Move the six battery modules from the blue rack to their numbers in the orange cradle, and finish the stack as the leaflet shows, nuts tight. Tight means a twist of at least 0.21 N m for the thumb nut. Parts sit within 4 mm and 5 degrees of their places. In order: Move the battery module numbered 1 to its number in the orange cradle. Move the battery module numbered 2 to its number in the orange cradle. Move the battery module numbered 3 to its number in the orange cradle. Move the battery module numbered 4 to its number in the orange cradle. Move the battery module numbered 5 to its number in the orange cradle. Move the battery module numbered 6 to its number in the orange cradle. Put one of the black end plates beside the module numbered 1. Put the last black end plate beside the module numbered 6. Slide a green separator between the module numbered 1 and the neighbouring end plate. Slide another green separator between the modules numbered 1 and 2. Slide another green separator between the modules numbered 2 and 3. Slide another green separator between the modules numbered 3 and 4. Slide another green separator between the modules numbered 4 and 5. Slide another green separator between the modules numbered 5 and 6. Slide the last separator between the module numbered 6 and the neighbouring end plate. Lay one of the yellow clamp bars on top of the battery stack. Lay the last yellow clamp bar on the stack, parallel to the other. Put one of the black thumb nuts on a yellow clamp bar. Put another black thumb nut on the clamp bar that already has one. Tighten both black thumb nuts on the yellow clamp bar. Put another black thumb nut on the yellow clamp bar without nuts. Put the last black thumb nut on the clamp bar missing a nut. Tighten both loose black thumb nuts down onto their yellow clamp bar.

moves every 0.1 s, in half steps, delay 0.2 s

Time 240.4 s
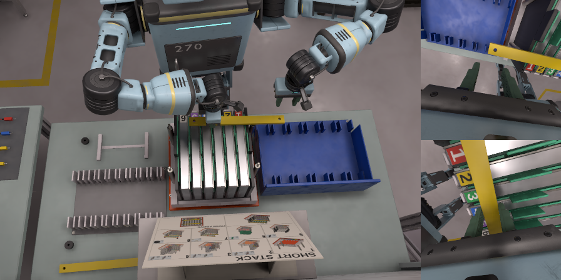C569 R507775375501600499506499400029e433701362 L569757383501600500400501496044e631698428

hold
R484496501502500492500
R466494500502502488500
R450496501501502489500
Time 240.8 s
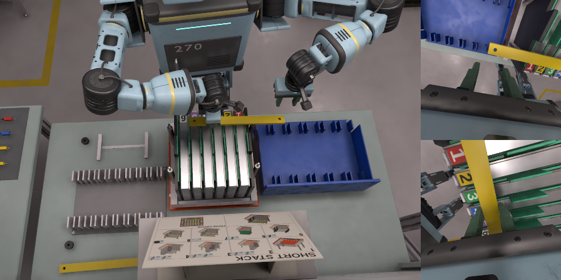C569 R506775374503600500506500400029e431701362 L570757383500600500400500496044e631698428

R442498499
R438500497
R438502497
R445502498e444498516
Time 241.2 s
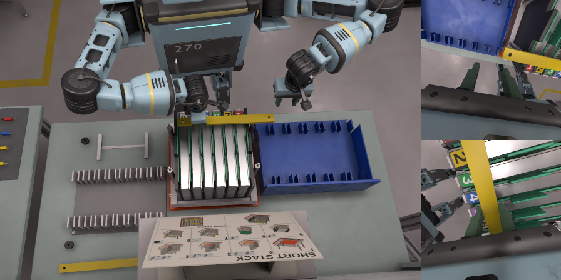C569 R494774374507600500505499400029e416702363 L569757383500600500400500496044e631698429

R456500497e456496515
R476498499
hold
hold
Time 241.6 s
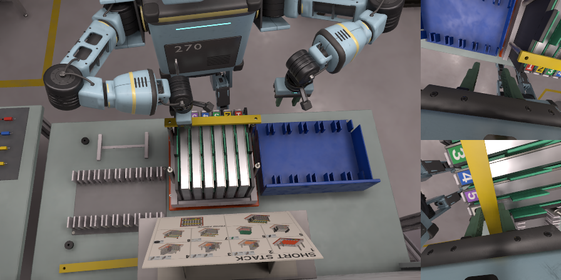C569 R485775373507600500505499400029e407702366 L569757383501600500400500496044e631698429

hold
hold
hold
R500506500
R500514500
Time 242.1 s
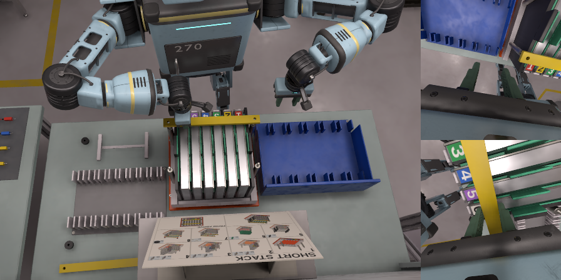C569 R485775374507600500505499400029e407702366 L569757383501600500400501496044e631698428

R500516500
R500512500
R500508500
hold
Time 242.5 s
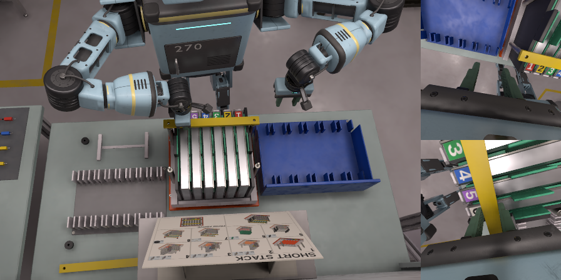C569 R485778373507600500505500400029e407704365 L569757383501600500400501496044e631698428

hold
R500498500499500497500
hold
hold
hold
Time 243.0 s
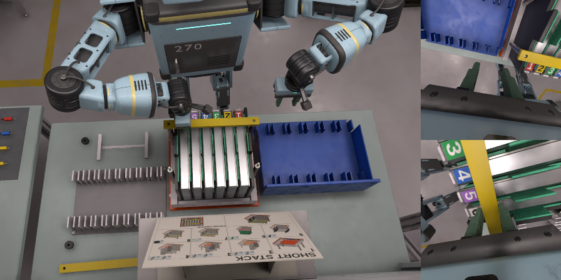C569 R485779373507600499505499400029e407705365 L569757383501600500400500496044e631698428

hold
R502496501
hold
R502498501
hold
R502498501
hold
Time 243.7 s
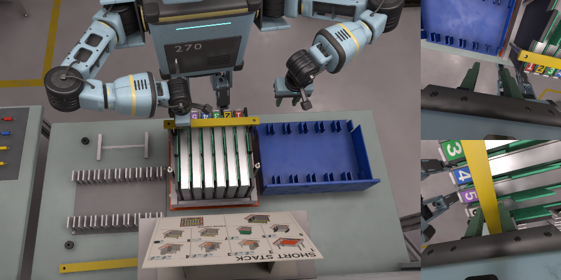C569 R485779374507600499505499400029e407705365 L569757383501600500400501496044e631698428

R502504501
R500518500
R500524500
R500522500
R502514501500500500512
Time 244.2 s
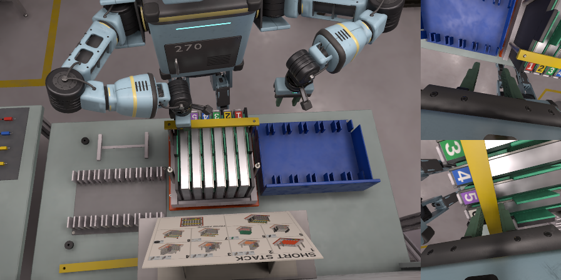C569 R485782374507600500505499400029e408707365 L569757383501600500400500496044e631698428

R502506501
R500500500
hold
R500490500
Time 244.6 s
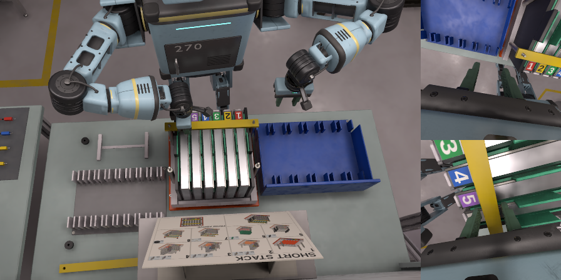C569 R485784374507600499505499400041e408708364 L569757383501600500400500496044e631698429

R500470500
R496458495500500500508
R489458492e482474513
R480468483e474480516
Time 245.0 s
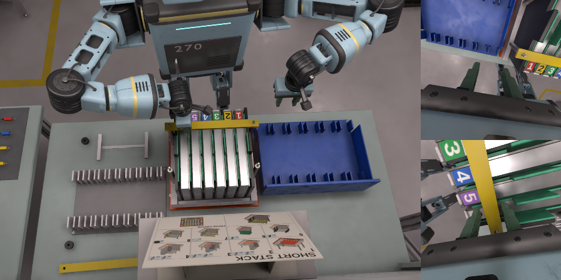C569 R485779373507600499505499400049e407705365 L569757383500600500400500496044e631698428

R470478471e467490516
R456490459e454502519
R443494445e442508524
R432498437e439510529
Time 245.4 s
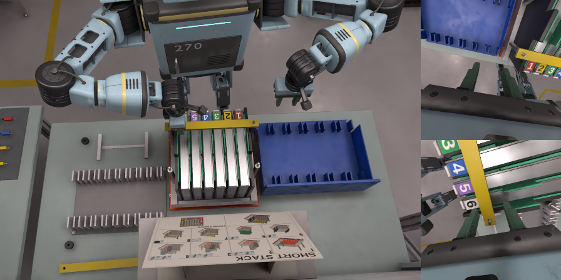C569 R478774367507600499505499400049e399703369 L569757383500600500400500496044e631698428

R424508430e441516530
R420514429499502502500e446518530
R420520429e454520528
R425522431499502502500e466518523
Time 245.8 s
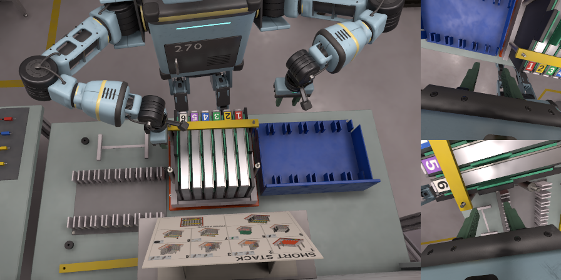C569 R462775353506600499505499400049e386706376 L569757383500600500400500496044e631698429

R430524436
R444520448499502502500
R455518461
R473512474
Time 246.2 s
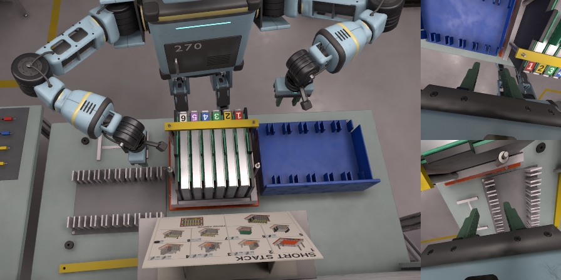C569 R447780339505600499503499400049e380710380 L569757383500600500400500496044e631698429

R488504489
hold
hold
hold
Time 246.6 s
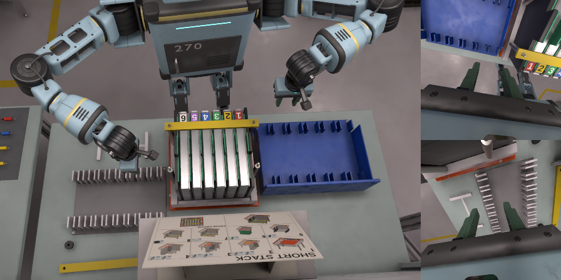C569 R443781336505600499503499400049e379711380 L569757383501600500400500496044e631698429

B501498501
B505493505
B510485510
B514477515
B517472518
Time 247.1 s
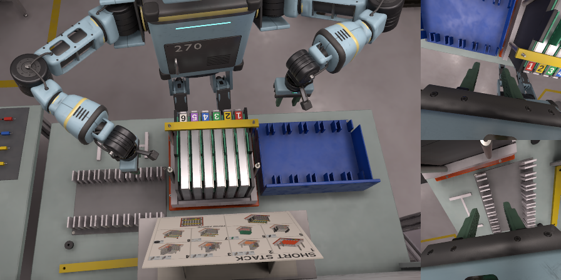C569 R443781335504600498504498400049e378711376 L569757383500600499400500495044e628698428

B519469520
B520469521
B519471520
B516475517
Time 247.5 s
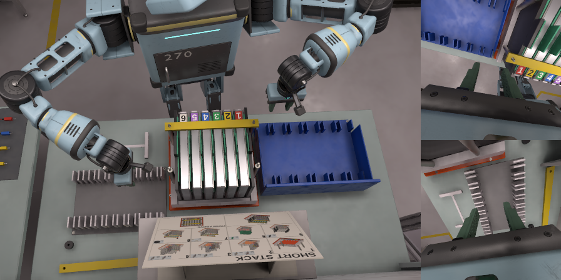C569 R438781322505600499509498400049e371711360 L561757377501600500401501489044e618698426

B512481513
B507489508
R503498504
hold
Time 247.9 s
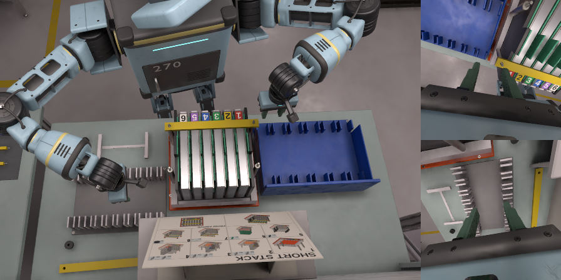C569 R436782311505600499514499401049e367711348 L556757372501600500401501484044e612698424

hold
hold
hold
hold
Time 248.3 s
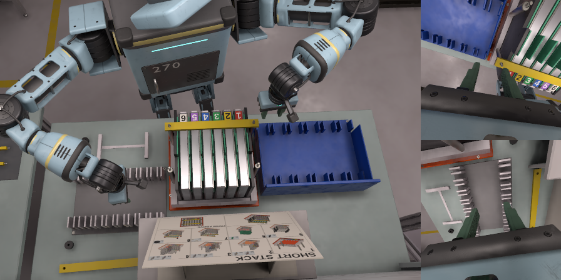C569 R437781312505600499514498401049e368711348 L557757373500600500401500484044e612698425

hold
hold
R500506500e499514497 L500506500e503514495
R499526502504500502500e494556490 L499522497504500502500e512552481
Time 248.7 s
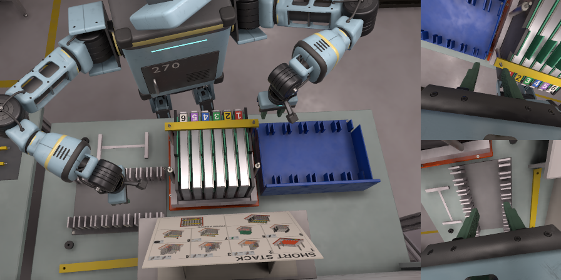C569 R436781311505600499514498401049e367711348 L556757372501600500401500484044e612698424

R501548503506500501500e489598483 L499542497e520594470
R502558501e486616484 L501554498504500502500e522614466
R500552500e486610488 L502552501e519612472
R499544502e489598490 L501546503498500499500e513600475
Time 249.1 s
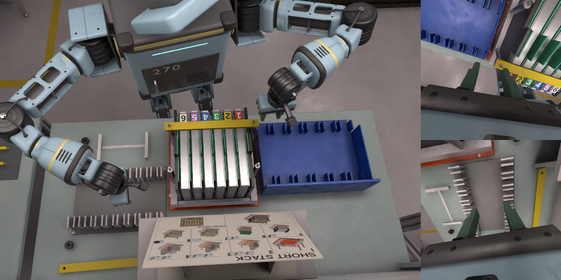C569 R436789312504600503514502401049e366729345 L556764372499600502401500484044e616715419

R500536500e494588490 L499538502e510588476
R501530498498498499500e497586494 L500534500498500499500e507584479
R501530498498498499500e498586495 L500532500498500499500e505582478
R502514496496500500500e501574494 L500516500496500498500e501570476
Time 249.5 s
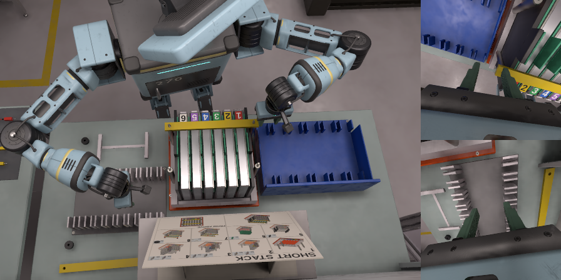C569 R436799312504600501514501401049e364749343 L556774372500600502401500484044e618735414

R501500498e505546496 L499502502e498544483
Re503518499 Le497516492
L498500499500500500500
hold
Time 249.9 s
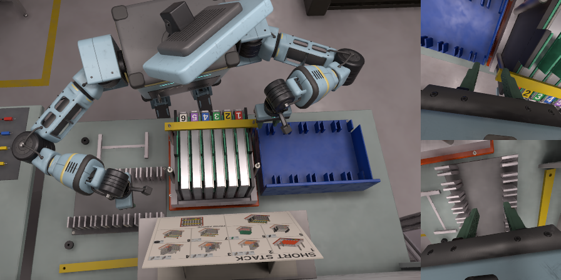C569 R436800311505600499514498401049e365759342 L556776372501600500401501484044e618745411

hold
R487506482
R472512463500502500500
R458520442499504502500 L500500500
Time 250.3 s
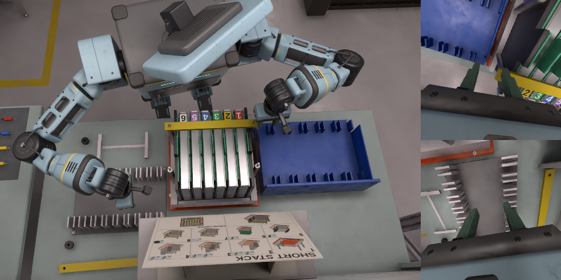C569 R436801311504600499514499401049e364760343 L556777372501600500401501484044e618745411

R449524426499504502500
R446528417499504502500
R446530413499504502500
R450532410
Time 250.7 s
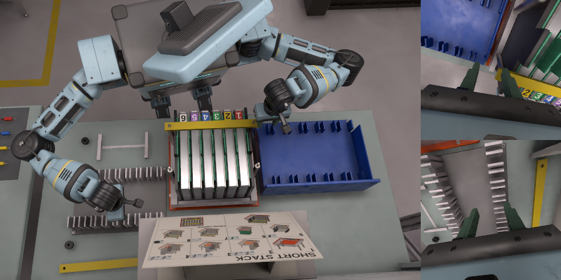C569 R426805297503600499512499401049e364760343 L556777372501600500401501484044e618745411

R454532408499502502500
R458534408498502504500
R461536407
R467536413
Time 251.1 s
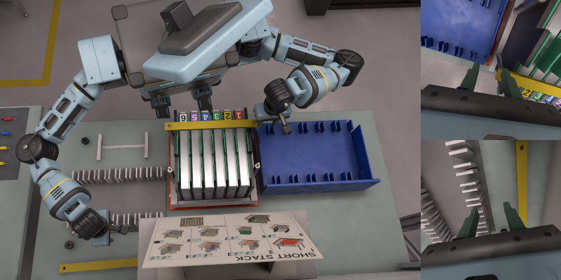C569 R415812278502600499510499400049e370762339 L556777372501600500401501484044e618745411

R473538422
R480534440497502501500
R487524457
R494512477
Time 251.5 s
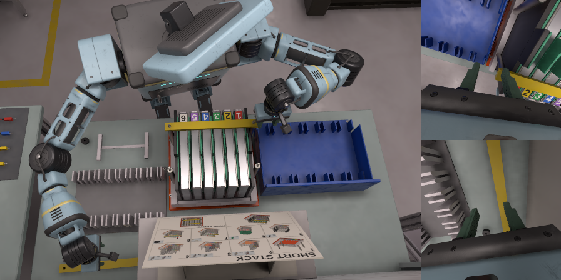C569 R408820261501600500509500400049e381763332 L556777372501600500401501484044e618745411

R500504491
hold
hold
R500518500
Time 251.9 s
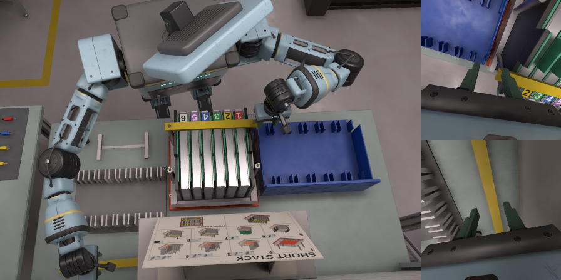C569 R407822256501600499509499400049e385763331 L556777372501600500401501484044e618745411

R500538500
R502556501e515516497
R503564499e520520497
R503566499499500502500e524524497
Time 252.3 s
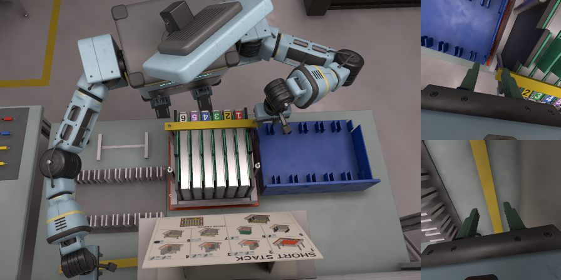C569 R407828256501600499509499400049e386766331 L556777372501600500401501484044e618745411

R500564500
R501548498500500500500
R500538500
R500522500
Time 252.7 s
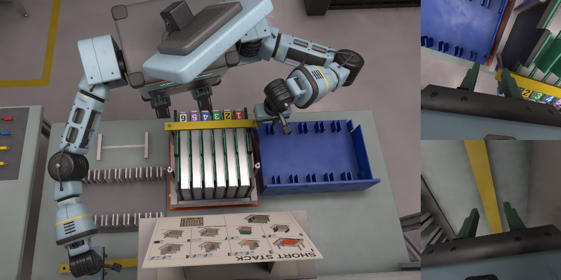C569 R407841256500600499509499400049e392770330 L556777372501600500401501484044e618745411

hold
hold
R500500500500500500460
R500500500500500500460
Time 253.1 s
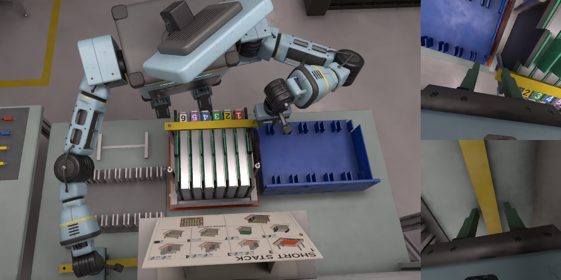C569 R407845256500600499509499400049e394772330 L556777372501600500401501484044e618745411

R500500500500500500460
hold
R497496501 L502498496
R488482510 L511488483500502500500e500488500
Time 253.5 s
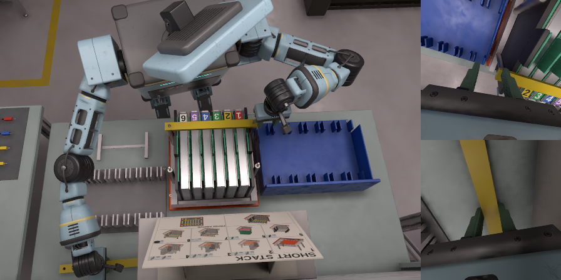C569 R407845256500600499509499400030e394772330 L556777372501600500401501484044e618745411

R479462523 L519476467e499476497
R473440538 L527464453500504500500e497470492
R476424550 L530458443500508500500e494466486
R488414557500502500500 L527458444500510500500e492460485
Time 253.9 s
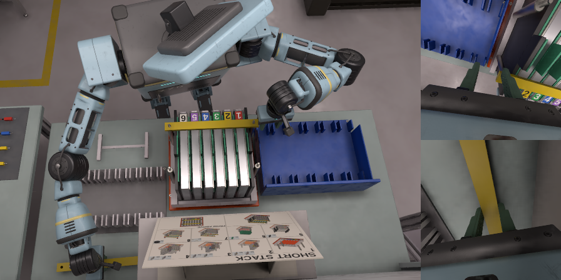C569 R404840260500600499509499400029e382769334 L559773367500600500401500486044e618741410

R500408561 L524458450498508499500e491460484
R515412562503502499500 L523454451498506499500e490454485
R524412562 L524444450500506500500e486446484
R536414560 L525452452e486454484
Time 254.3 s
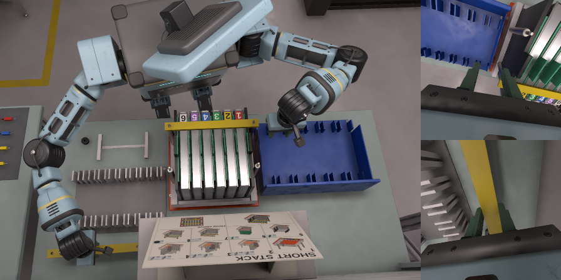C569 R402822272500600498508498400029e366763342 L565764356500600500400500492044e616732407

R545418560501502498500 L525470457499502497500e490470485
R555424558e491486504 L520496466499502497500e493482492
R561426557e501482494 L515514476498502499500e497492496
R568432556e511482483 L508516489
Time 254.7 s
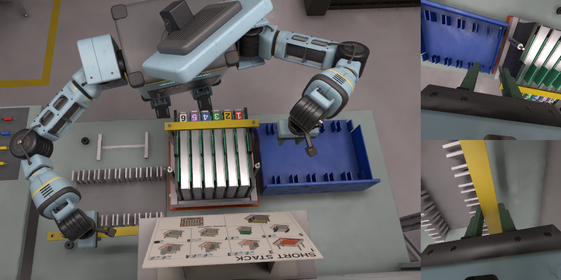C569 R410804285501600498506498400029e362757345 L570755346500600500400500495044e613724404

R573430554
R578436554e531478471
R581438552500500500500e532458469
R582444550e538450466
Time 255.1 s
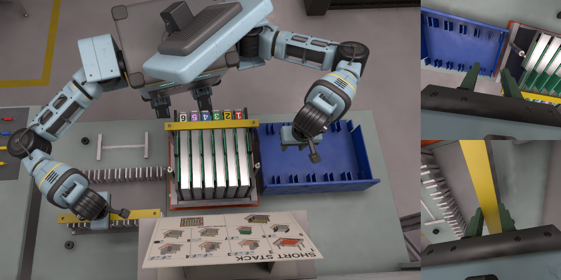C569 R425790297501600498506498400029e365754341 L571757344500600500400500495044e613725404

R584446551e543446466
R586446552e549440467
R587450553e555444468
R587458555e563444470
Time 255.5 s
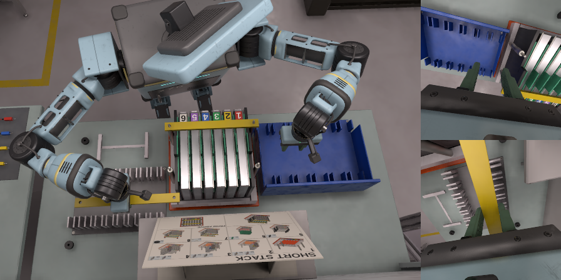C569 R442779308501600498506498400029e374742334 L571757344501600500400501495044e613725404

R587468555e569456471
R593480551e581470470
R598494545
R601502540
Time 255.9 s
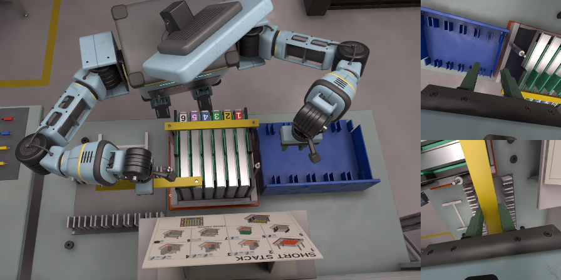C569 R462771319501600499506499400029e389733327 L571757344501600500400501495044e613725404

R601508535500502500500
R603510532
R603510532e600492494 L500500500
R598510529
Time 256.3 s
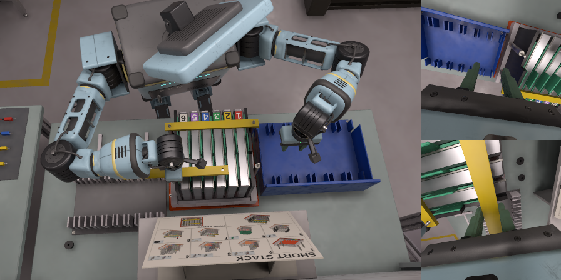C569 R484772328501600499505499400029e411732322 L571757344501600500400501495044e613725404

R589510524
R569510518
R550506513
R527502505
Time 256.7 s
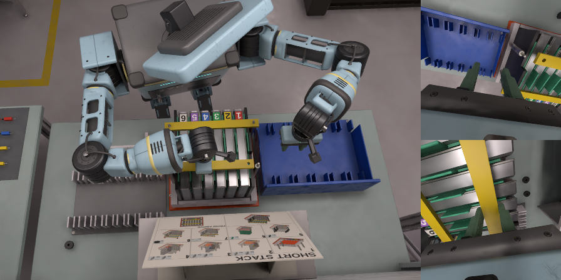C569 R504775334501600500505500400029e430732323 L571757344501600500400501495044e613725404

hold
hold
hold
hold
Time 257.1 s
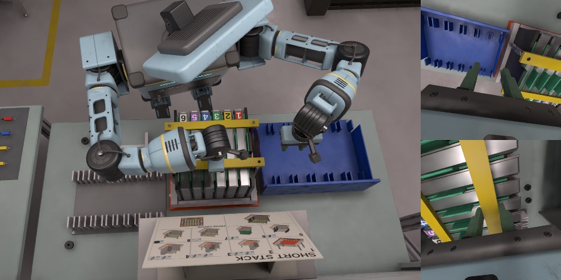C569 R509775335502600500505500400029e433732324 L571757344501600500400501495044e613725404

hold
R502506501
R504514502501498498500
R503518504
R500516500500500500500
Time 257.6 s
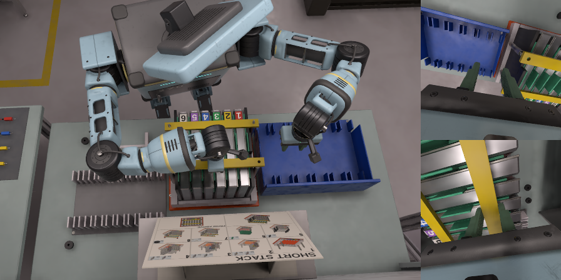C569 R509776335502600500505500400029e433733324 L571757344501600500400501495044e613725404

hold
hold
hold
hold
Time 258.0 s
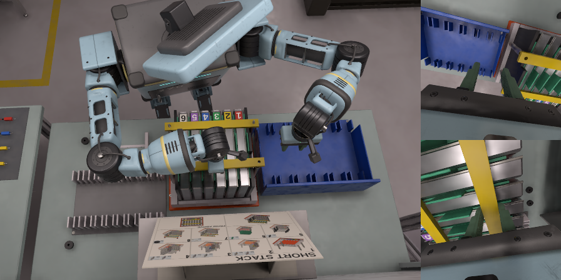C569 R509779335503600500506500400029e433734323 L571757344501600500400501495044e613725404

hold
hold
R500500500
hold
R498500499499502502500
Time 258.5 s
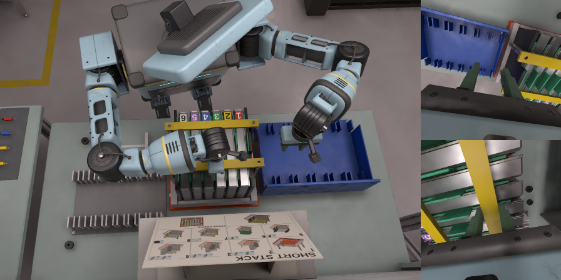C569 R509779335502600500506500400029e433734323 L571757344501600500400501495044e613725404

R498500499500502504500
R499500502
R501500503
R500500500
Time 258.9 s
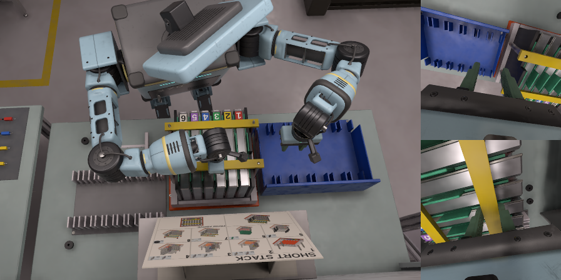C569 R509780335500600500505500400029e434734324 L571757344501600500400501495044e613725404

R500500500
hold
hold
R500510500
R500520500
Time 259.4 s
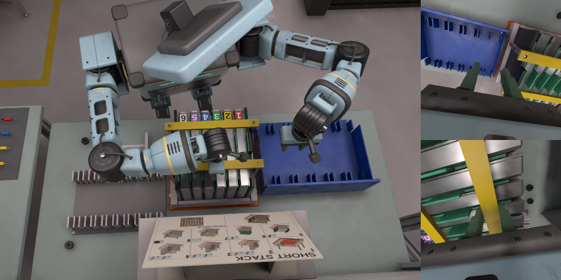C569 R509780335500600500505500400029e434735324 L571757344501600500400501495044e613725404

R500522500e498504499
R500518500500500500512
hold
R499502502
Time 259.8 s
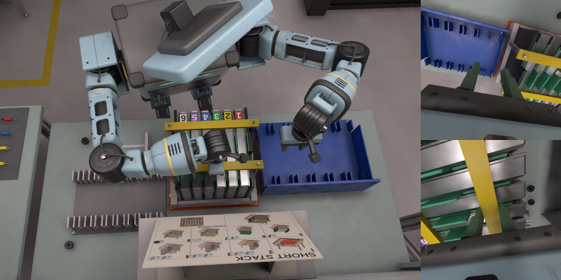C569 R509784335500600500505500400030e433736323 L571757344501600500400501495044e613725404

hold
R500498500
R500480500
R501458503
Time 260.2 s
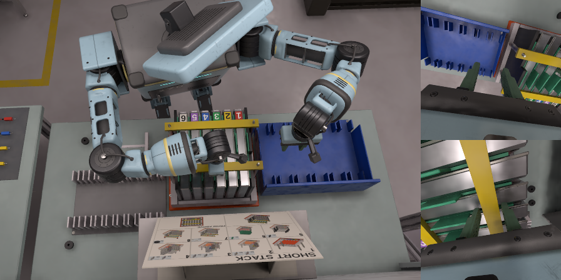C569 R509785335500600500505500400041e433736323 L571757344501600500400501495044e613725404

R504448509500500500503
R505450516500502500500
R503450520499508497500
R497448514500516496500
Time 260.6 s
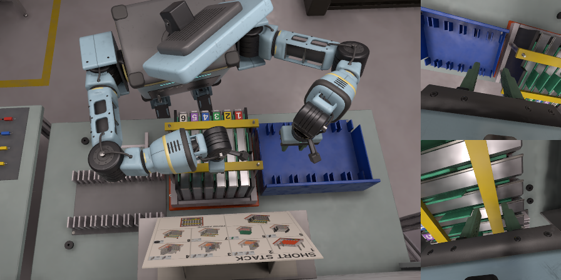C569 R510776336500600500505500400044e435731324 L571757344501600500400501495044e613725404

R485448494500524491500
R473452470499530488500
R457470457499530486500
R446490453499526486500e416502492
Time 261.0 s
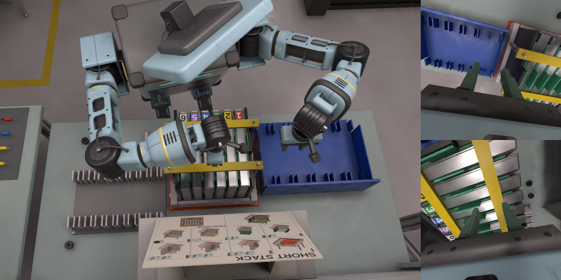C569 R508765337505600499491500400044e429726324 L571757344500600500400500495044e613725404

R430516452497520485500e399516494
R419532453497516485500
R415546455497514485500
R414554457494510486500
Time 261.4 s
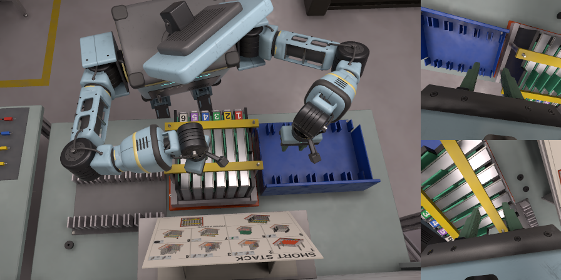C569 R495765327516599495473500404044e408730323 L571757344500600500400500495044e613725404

R416558462494508486500
R417558465496506486500
R418560466495504488500
R418562466495504488500e402534553
